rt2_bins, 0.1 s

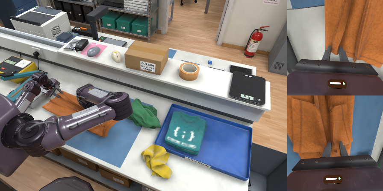R 468 -166 26, 34 -3 -94, 94 -7 34, 26. L 525 208 22, 35 -3 -94, -93 7 -35, 26. Base. Camera -110 -705 975, 64 28 -72, 40 -92 -1

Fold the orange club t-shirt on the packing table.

0 127 128 128 128 128 128 186 127 128 128 128 128 128 187 128 128 128
